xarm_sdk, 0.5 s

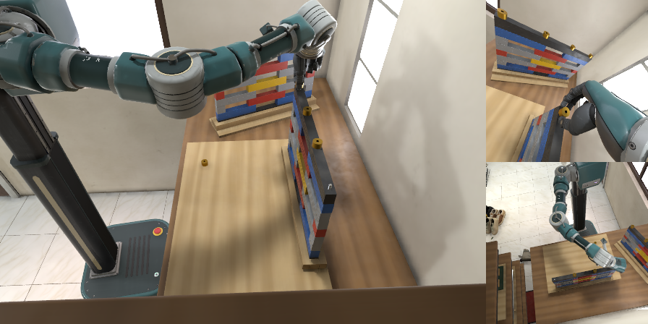R 692 -58 300, 0 0 -100, 33 94 0, 18, tips 15 29 124, 24 61 125, 7 62 126, -10 40 66, -22 39 60. Base. Camera 417 -797 743, 11 71 -70, 99 -17 -2
arm.set_servo_cartesian([692.2, -58.2, 299.8, 179.9, 0.1, 160.6])
arm.set_gripper_position(160)
arm.move_thumb(14.6, 28.7, 124.0)
arm.move_index(23.8, 61.4, 125.0)
arm.move_middle(6.6, 62.1, 125.8)
arm.move_ring(-9.6, 40.5, 65.7)
arm.move_little(-21.6, 39.4, 59.8)
base.move(0.0, 0.0, 0.0)

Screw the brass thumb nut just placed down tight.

arm.set_servo_cartesian([692.0, -58.0, 299.0, 180.0, 0.4, 121.5])
arm.set_gripper_position(5)
arm.move_thumb(16.1, 44.3, 120.2)
arm.move_index(22.5, 55.5, 122.8)
arm.move_middle(5.7, 54.5, 121.8)
arm.move_ring(-9.6, 40.5, 61.3)
arm.move_little(-20.9, 39.4, 54.7)
